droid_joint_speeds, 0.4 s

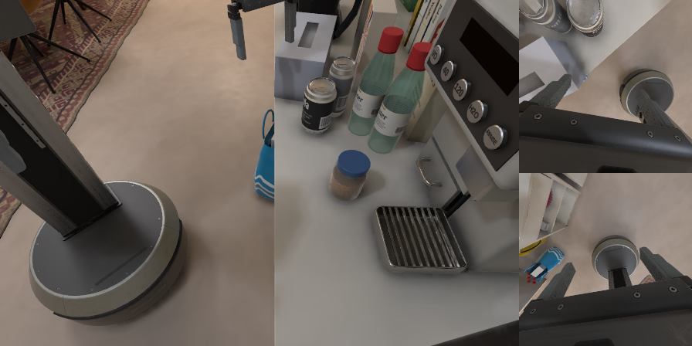R joints 136 -9 -134 98 -33 39 -161, 485 7 430, 0 0 -100, 0 -100 0, 110. L joints -14 108 5 125 -65 6 122, 367 509 338, 13 -3 -99, -14 -99 1, 110. Torso joints 668. Camera 769 122 617, -47 41 -78, 68 73 -2

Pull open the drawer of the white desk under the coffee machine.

[0.02, 0.01, 0.00, 0.00, 0.00, 0.02, 0.00, 0.00, 0.64, -0.60, -0.12, 0.35, -0.15, -0.49, -0.66, 0.00, -0.009]
